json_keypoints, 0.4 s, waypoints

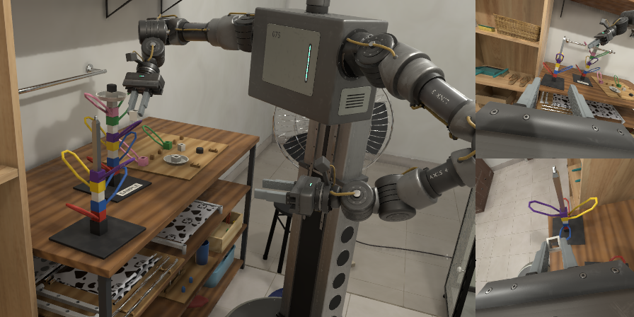R 471 -260 329, 50 49 -71, 65 -76 -7, 23. L 380 236 267, 57 -82 -8, -82 -57 0, 54. Base. Camera 1026 981 703, -57 -75 -35, -81 58 8
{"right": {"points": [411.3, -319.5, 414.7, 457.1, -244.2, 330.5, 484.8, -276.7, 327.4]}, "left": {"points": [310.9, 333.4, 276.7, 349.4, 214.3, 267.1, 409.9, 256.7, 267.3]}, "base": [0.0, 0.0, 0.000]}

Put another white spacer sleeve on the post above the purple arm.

{"right": {"points": [527.9, -236.1, 492.3, 592.1, -181.8, 406.1, 602.8, -198.7, 405.6]}, "left": {"points": [310.8, 333.5, 276.8, 349.2, 214.4, 267.1, 409.8, 256.8, 267.4]}, "base": [0.2, 0.0, 0.000]}
